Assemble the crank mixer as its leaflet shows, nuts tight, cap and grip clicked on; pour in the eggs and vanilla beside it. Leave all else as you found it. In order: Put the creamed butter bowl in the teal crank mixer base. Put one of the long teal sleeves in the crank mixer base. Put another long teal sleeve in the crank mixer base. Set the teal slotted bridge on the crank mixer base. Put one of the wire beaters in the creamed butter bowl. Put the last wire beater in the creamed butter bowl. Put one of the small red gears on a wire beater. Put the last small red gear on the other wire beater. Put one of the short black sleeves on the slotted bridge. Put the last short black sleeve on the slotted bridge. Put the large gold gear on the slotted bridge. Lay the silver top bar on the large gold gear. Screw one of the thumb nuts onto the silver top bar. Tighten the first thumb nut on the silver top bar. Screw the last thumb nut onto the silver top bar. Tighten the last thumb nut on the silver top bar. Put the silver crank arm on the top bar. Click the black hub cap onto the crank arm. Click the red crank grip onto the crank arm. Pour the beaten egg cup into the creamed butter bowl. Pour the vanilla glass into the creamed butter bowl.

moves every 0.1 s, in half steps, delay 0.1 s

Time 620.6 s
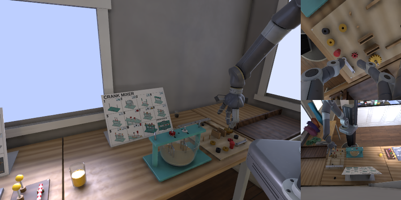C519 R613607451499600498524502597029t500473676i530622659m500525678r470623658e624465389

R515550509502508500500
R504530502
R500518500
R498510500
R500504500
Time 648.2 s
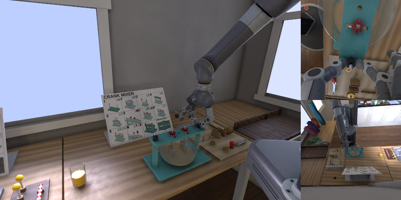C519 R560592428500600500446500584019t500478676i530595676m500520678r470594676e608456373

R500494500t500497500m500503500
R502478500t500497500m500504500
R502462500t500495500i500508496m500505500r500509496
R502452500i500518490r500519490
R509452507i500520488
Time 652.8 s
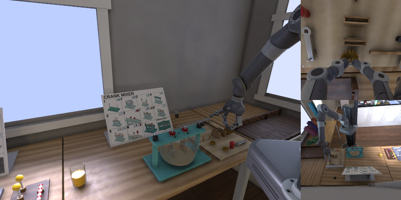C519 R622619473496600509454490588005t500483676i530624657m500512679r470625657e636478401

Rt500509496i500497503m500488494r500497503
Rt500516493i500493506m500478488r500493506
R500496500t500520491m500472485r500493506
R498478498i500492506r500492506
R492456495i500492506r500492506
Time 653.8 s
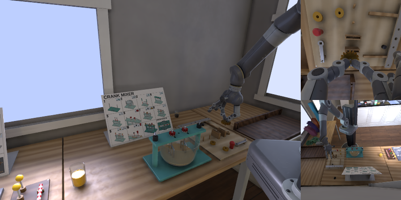C519 R611600465496599509454490588001t500486675i530606671m500510678r470606671e630466388

R417434445
R415438443i500495503r500496502
R415442441i500495502m500472485
R413446441
R411448441r500498500
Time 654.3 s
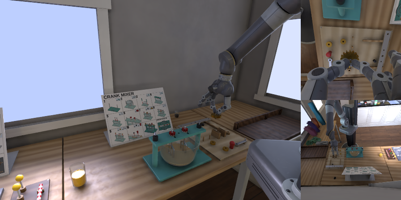C519 R587582449496599510455490588001t500486675i530596676m500510678r470598675e619455370

R406450440
R406456438r500497501
R406462438
R406468438
R408478440
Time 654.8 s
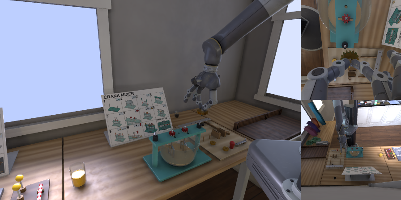C519 R561570432496599509455490589001t500486675i530595676m500510678r470595676e612450357

R415492443
R434510458
R457522472
R481522486
R494516495
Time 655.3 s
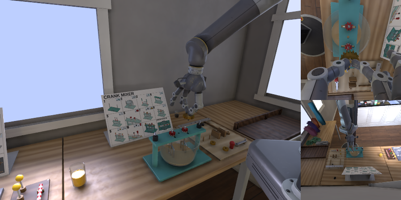C519 R543572420496600509454490588001t500486675i530595676m500510678r470595676e607450356

R500508500
R500504500
R500502500
hold
hold
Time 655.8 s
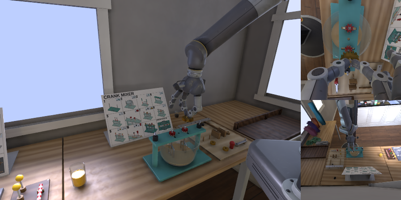C519 R542574420496600509454490588001t500486675i530595676m500510678r470595676e607451358

R485506491
R468512483
R456518476
R454520476
R468524483
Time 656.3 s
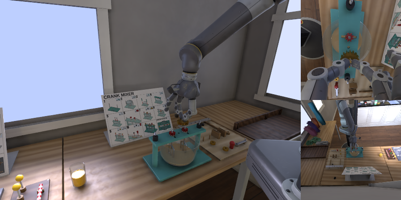C519 R534578415496600509454490589001t500486675i530595676m500510678r470595676e603453362

R485526493
R498520498
R502510500
R502508498
R500512498
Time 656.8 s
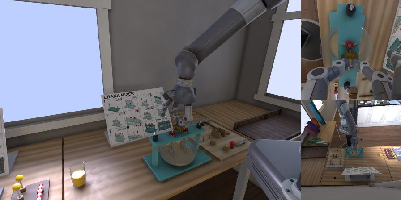C519 R532583414496600509455490589001t500486675i530595676m500510678r470595676e601454365

R500514500
R500512500
hold
hold
hold
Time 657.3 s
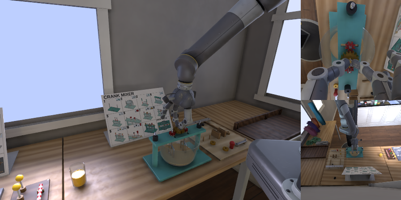C519 R532586414496600509455490589001t500486675i530595676m500510678r470595676e600455367

R500504500
R500508500
R500506500
R502502500
R502500500
hold
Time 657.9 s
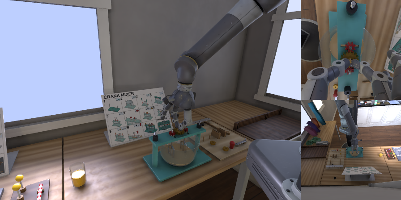C519 R532587414496600509454490588001t500486675i530595676m500510678r470595676e599455368

hold
R500500500t500513495i500499500m500486493r500501499
Rt500491505i500498501m500500501r500509495
Rt500463510i500497501m500538508r500520489
Rt500432503i500497501m500565504r500520488
Rt500434497i500497501m500571497r500520486
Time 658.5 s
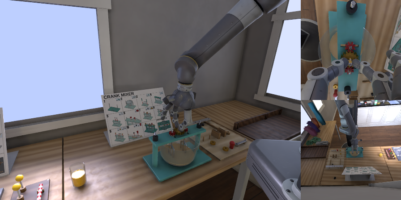C519 R532587414496600509454490588017t500477680i530593677m500518681r470604671e600455368

Rt500455493r500513490
Rt500477494m500522494
Rt500488496i500500501
Rt500492497m500503499
R500488500t500505498i500490500m500492499
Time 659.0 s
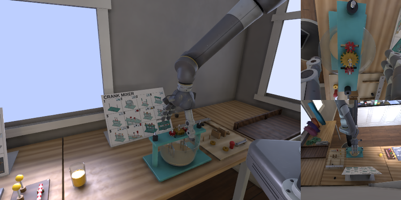C519 R532587414496600509454490588152t500411678i530591678m500589679r470624657e599455368

R500466500t500511499i500487500m500489500
R505452512t500510499i500489500m500489500
R515452531t500508499i500489500m500489500
R529466562t500507499i500489500m500489500e521500512
R542482591498502500500t500507499i500489499m500490499
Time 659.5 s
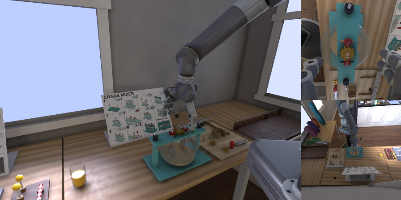C519 R534577419495599509454490588129t500421677i530574678m500573679r470625657e604453365

R549498608t500507500i500489500m500489500
R550506612498504498500t500507500i500488500m500489500
R550512612t500508500i500488500m500488500
R552518612500504498500t500509500i500488500m500488500
R552524610500506500500t500510500i500488500m500488500
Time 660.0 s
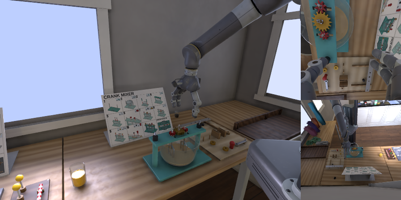C519 R546577446496600507456492590104t500430676i530557678m500558678r470625657e607459378

R550530610500506500500t500510500i500488500m500488500
R547534606500506498500t500510500i500488500m500488500
R547540606500506498500t500510500i500488500m500488500
R545550603500504500500t500510500i500490500m500489500
R544560597500504500500t500511500i500495500m500495500
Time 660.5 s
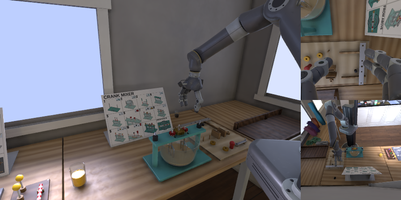C519 R560586476498600505461495592073t500444676i530539678m500540678r470625657e609473398

R540568587502504500500t500511500i500496500m500496500
R530578574t500512500i500498500e507576558
R523576552502502500500t500512500
R513564529t500503499i500497499m500497499r500499501
R503542512t500507498i500493498m500493498r500496504
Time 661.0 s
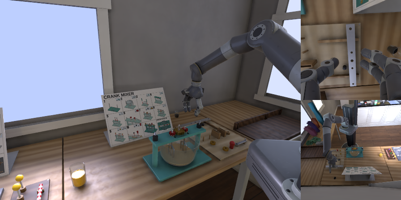C519 R571606498498600503464496593050t500460676i530533678m500533678r470625657e610494415

R500524502t500503499i500499500m500499500r500500499
R500512502t500509498i500496499m500496499r500498501
R500508500t500501501i500504501m500504501r500504496
R498504498t500500501r500505496
Rr500508493
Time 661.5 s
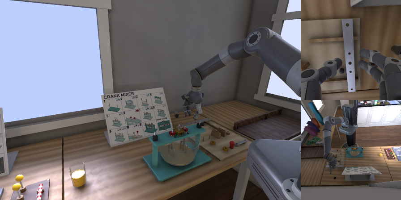C519 R571613500498600504464495593038t500467675i530529677m500529677r470619662e609498418

R500500500r500504496
Rr500501499
hold
R500512500t500501500i500499500m500499500
R500532500
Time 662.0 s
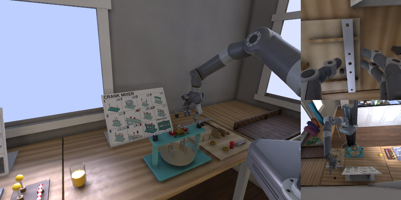C519 R571613500498600505464495593044t500465676i530532678m500532678r470625657e609498418

R500548500
R500550500
R500542500
R500526500
R500516500
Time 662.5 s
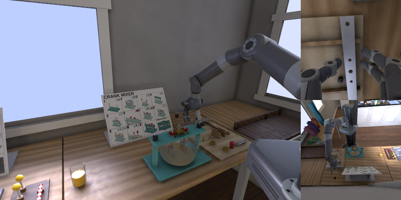C519 R571625500498600504464496593042t500466676i530531678m500531678r470625657e608505421

R500508500
hold
hold
Rt500504500i500496500m500496500
Rt500505500m500495500
Rt500505500i500496500m500495500
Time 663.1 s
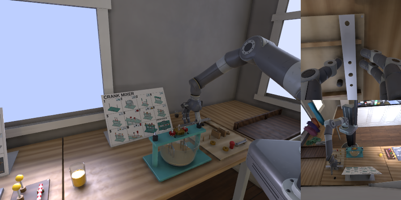C519 R571627500498600504464495593041t500467676i530531678m500531678r470625657e608506421

Rt500505500i500496500m500495500
Rt500505500i500496500m500495500
Rt500505500i500496500m500495500
R502500500t500501500i500496500m500495500
Rt500499500i500496500m500501500
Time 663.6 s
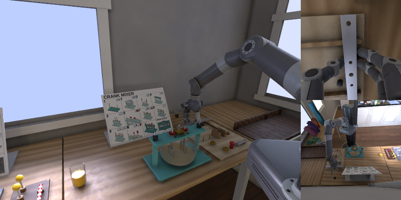C519 R571627500498600505464495593028t500473676i530524678m500524678r470625657e608506421

Ri500496501
Ri500496500m500500499
Rt500505499i500498499m500496499
Rt500515495i500491496m500488496r500496504
Rt500524491i500484494m500482494r500493506
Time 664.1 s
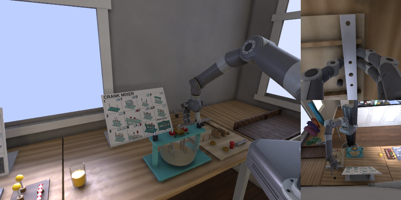C519 R571627500498600505464495593028t500472676i530520678m500524678r470625657e608506421

Rt500526489i500482492m500480492r500493506
R498496498i500482493m500479492r500492506
R498482496m500478492r500492506
R493464489i500483494r500492506
R483450463i500484494r500492505
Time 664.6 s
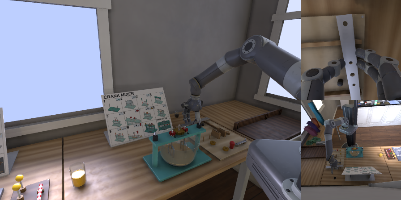C519 R571624500498600505464495593024t500475675i530518677m500523678r470613666e608503420

R469444438r500492505
R459438421500500498500
R454436412r500493504e489424447
R452434408500500498500e489428443
R452436406
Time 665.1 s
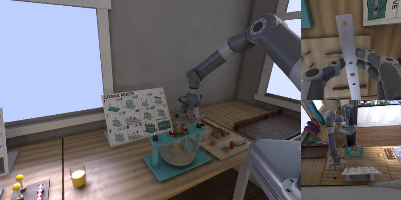C519 R562610483499600505464494593024t500475675i530518677m500523678r470604672e607486409

R450438404498500498500r500497501
R450440404
R450442404500500496500r500497501
R452442404r500496501
R447444402
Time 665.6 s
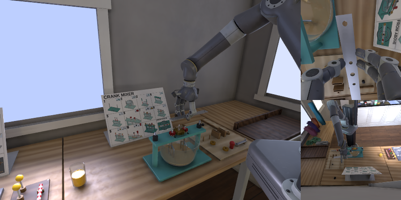C519 R548593456500600506464494593024t500475675i530518677m500523678r470598675e602468391

R447448402498500498500
R447452400
R447456398
R447464400500502498500
R450476406
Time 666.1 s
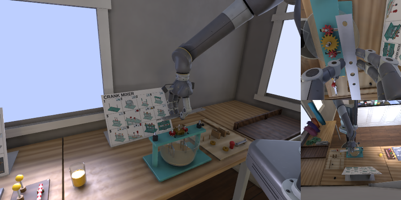C519 R534579428501600507464494593024t500475675i530518677m500523678r470594676e599457372

R461496425498500498500
R473512448
R486518473
R495516490
R500510498t500524490i500485494m500477491
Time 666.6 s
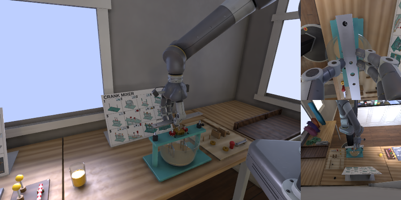C519 R524579411503600506465495593024t500475675i530518677m500523678r470594676e595456366

R500506500
hold
hold
hold
R500508496504506502500
